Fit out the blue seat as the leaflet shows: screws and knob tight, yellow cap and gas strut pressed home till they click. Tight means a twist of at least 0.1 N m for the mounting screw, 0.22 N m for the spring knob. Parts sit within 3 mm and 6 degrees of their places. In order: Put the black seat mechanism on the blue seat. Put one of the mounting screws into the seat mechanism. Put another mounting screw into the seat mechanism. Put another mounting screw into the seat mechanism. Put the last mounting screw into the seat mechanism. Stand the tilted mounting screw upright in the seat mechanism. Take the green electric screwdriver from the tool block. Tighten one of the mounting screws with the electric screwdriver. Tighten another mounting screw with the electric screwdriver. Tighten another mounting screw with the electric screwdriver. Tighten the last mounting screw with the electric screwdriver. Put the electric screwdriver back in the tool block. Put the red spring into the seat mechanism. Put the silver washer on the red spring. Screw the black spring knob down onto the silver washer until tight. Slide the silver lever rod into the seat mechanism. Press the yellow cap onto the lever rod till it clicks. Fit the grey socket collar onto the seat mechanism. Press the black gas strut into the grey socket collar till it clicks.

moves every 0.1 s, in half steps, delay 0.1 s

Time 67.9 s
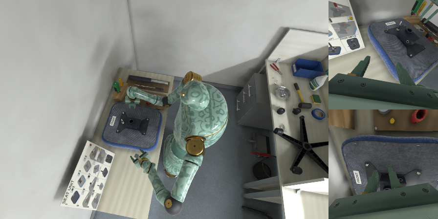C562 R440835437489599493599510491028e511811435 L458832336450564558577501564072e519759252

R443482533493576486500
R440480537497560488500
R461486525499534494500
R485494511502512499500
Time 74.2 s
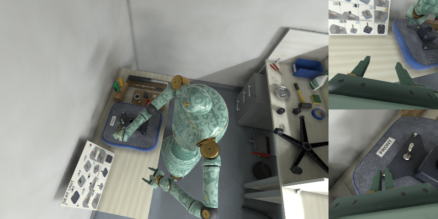C562 R413851389451571550575505566009e486806417 L479832301433564538550501586072e565759243

R501498497519482509500
hold
hold
R501508502
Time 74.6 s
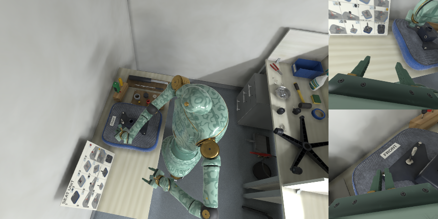C562 R413851388442563552567500575009e487807418 L479832301433564538550501586072e565759243

R502516504501502497500
R501516502
R500512500500500500500
R500512500
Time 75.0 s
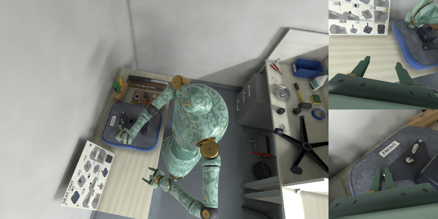C562 R413854389443563553567499574009e487806417 L479832301433564538550501586072e565759243

R501512502
hold
hold
hold
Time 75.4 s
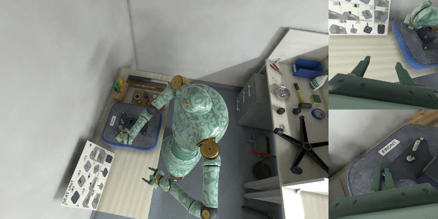C562 R413856389443563552567499574009e487806417 L479832301433564538550501586072e565759243

R500498500500500500519
hold
R502500499
hold
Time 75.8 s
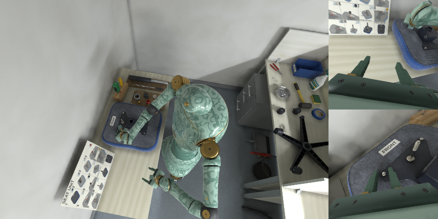C562 R413855389443563553567499574028e487806417 L479832301433564538550501586072e565759243

R500484500
R500456500
R501434502
R501420502e496500511
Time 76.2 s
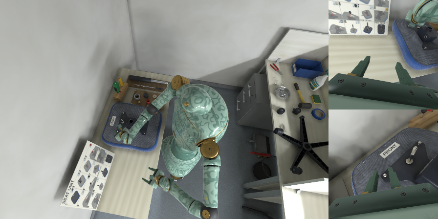C562 R413849388443563552567500574028e487807418 L479832301433564538550501586072e565759243

R501416502
R500414500
R500432500
R501468502
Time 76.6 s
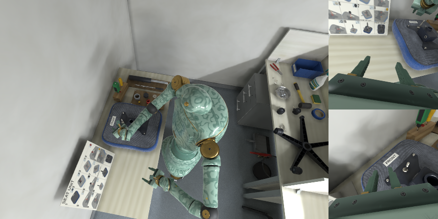C562 R413831388442563552567500574028e486807419 L479832301433564538550501586072e565759243

hold
hold
hold
B500500496
